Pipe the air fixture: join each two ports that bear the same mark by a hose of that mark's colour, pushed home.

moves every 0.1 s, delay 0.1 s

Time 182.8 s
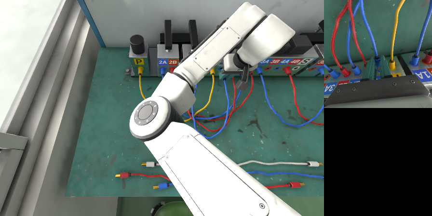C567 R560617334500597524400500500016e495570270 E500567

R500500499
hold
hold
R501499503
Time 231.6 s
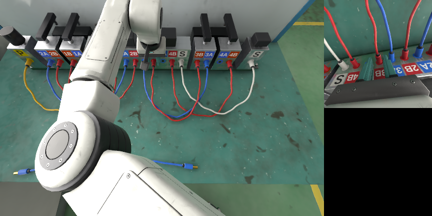C567 R488610347501597524400500506030e468550252 E500567

R512498461497517503500
R513503460497518503500
R513506461497519502500
R513506461497519502500
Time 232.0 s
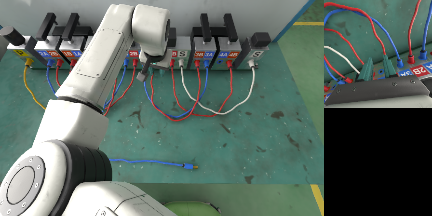C567 R493610331502598520405496531030e463550241 E500567

R513506461497519502500e491499477
R513506461497519501500e491498476
R512505461497518501500e492499476
R513505461498518501500e494500477
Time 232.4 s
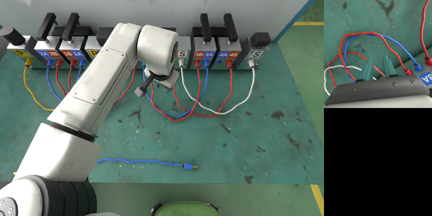C567 R499613314505599515417495555030e459550231 E500567

R513505462498519501500
R513506462498519501500
R513506461498518500500
R513505461498518500500
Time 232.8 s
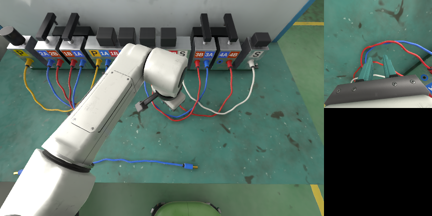C567 R504615298507599512435496576030e457550221 E500567

R512505461498518500500
R512505462498519500500e496494479
R512505462498519500500
R512505461498518500500
